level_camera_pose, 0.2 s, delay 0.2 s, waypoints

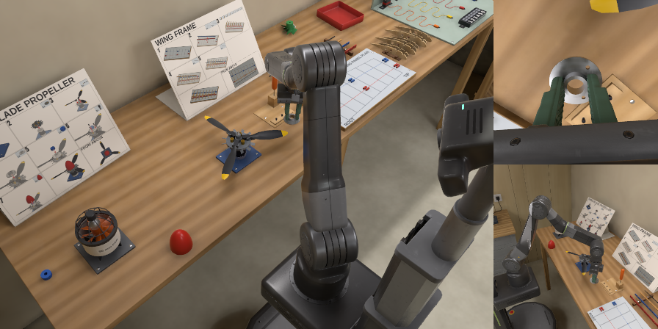R 155 985 1103, 0 100 0, -100 0 0, 23. Base. Camera 1068, 0 75 67, 100 0 0
R539746526500600500400500500023 B500500500

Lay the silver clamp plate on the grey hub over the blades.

R518733513500600499403500524000
